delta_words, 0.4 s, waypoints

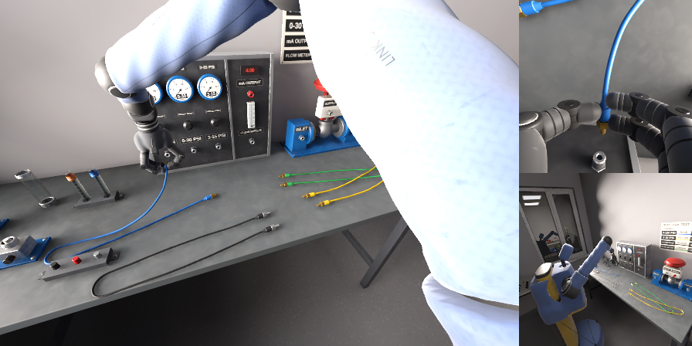R -348 421 603, -5 98 18, -94 2 -34, 6, tips 0 -16 160, 15 9 160, -15 14 162. Base. Head -3 36. Camera 521, 0 59 81, 100 0 0

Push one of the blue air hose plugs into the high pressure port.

R left 4 down 4 away 18 ccw 2 close 6t500522485i500483490m500480488 B500500500 E501500
